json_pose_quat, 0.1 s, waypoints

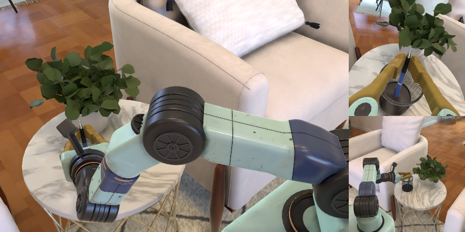R 494 162 592, 92 -33 -22, -34 -94 0, 8. Camera -52 358 1104, 60 -47 -65, -62 -78 -1
{"arm": {"position": [0.494, 0.162, 0.592], "rotation": [0.108, 0.771, -0.135, 0.614], "gripper": 0.008}}

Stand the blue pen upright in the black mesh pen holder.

{"arm": {"position": [0.494, 0.162, 0.590], "rotation": [0.108, 0.772, -0.134, 0.612], "gripper": 0.030}}
